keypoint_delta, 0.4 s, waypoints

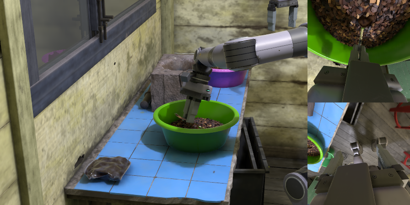R 462 415 1867, 0 100 0, 85 0 53, 94. L 98 653 1568, -28 92 -27, 67 -1 -74, 8. Camera 747, -1 35 94, 100 3 0

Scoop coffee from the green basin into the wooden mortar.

R500500500 L520480518484495499496495486
